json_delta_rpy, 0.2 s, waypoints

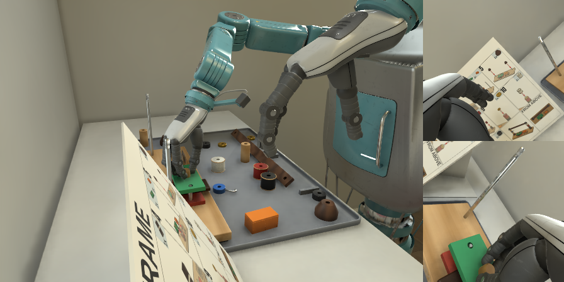R 601 19 85, -1 2 -100, 88 47 0, 10, tips 16 30 124, 22 56 125, 4 56 125. L 502 306 257, 0 0 -100, -100 0 0, 96, tips 15 12 123, 21 -106 124, 4 -106 125. Base. Camera 709 595 384, -26 -89 -37, -96 28 -1

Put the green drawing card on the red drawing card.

{"right": {"position": {"x": 0.0, "y": 0.0, "z": -6.0}, "grip": 0.00, "thumb": {"thumb_x": 1.4, "thumb_y": 9.3, "thumb_z": -2.3}, "index": {"index_x": -0.7, "index_y": -6.1, "index_z": -2.1}, "middle": {"middle_x": -0.2, "middle_y": -3.8, "middle_z": -2.0}}, "base": {"forward": -0.1, "left": 0.0, "turn_left": 0.0}}
